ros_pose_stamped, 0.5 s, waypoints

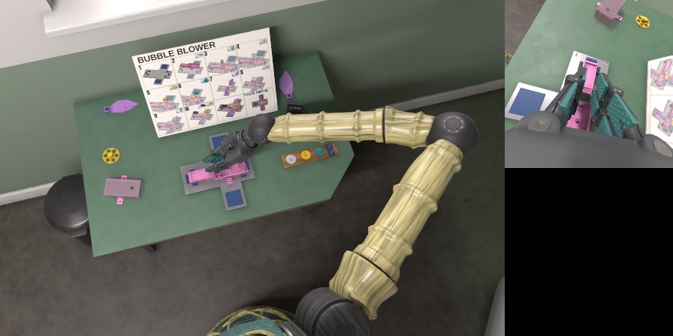R 624 -284 839, 27 62 -74, 92 -38 1, 19. Base. Camera 155 -78 2141, 28 -21 -94, -61 -79 0
pose: {position: {x: 0.6238, y: -0.2836, z: 0.8390}, orientation: {x: -0.775, y: -0.519, z: -0.303, w: 0.196}}
gripper: {position: 0.0187}
base: {forward: 0.0000, left: 0.0000, turn_left: 0.000}

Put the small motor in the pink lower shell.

pose: {position: {x: 0.6248, y: -0.2835, z: 0.8347}, orientation: {x: -0.776, y: -0.518, z: -0.302, w: 0.196}}
gripper: {position: 0.0092}
base: {forward: 0.0001, left: 0.0000, turn_left: 0.000}
